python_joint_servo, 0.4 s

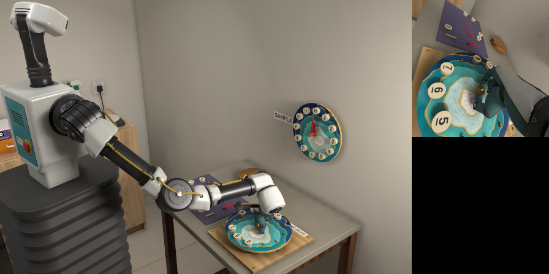R joints 25 39 57 71 -74 -74, 470 -466 840, 3 2 -100, 68 73 3, 8, tips 18 31 106, 20 63 107, 7 45 63, -10 43 56, -22 41 51. Torso joints 440. Base. Camera -479 -1153 1729, 65 64 -41, 69 -72 -4
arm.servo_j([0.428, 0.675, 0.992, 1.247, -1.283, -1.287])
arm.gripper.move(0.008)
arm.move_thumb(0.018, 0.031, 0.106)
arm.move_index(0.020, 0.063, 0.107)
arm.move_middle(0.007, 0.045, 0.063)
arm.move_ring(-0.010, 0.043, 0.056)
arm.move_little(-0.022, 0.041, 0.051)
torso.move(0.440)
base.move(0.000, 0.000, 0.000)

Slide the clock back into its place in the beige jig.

arm.servo_j([0.474, 0.664, 0.926, 1.242, -1.334, -1.376])
arm.gripper.move(0.000)
arm.move_thumb(0.018, 0.044, 0.100)
arm.move_index(0.021, 0.049, 0.100)
arm.move_middle(0.007, 0.044, 0.063)
arm.move_little(-0.021, 0.041, 0.052)
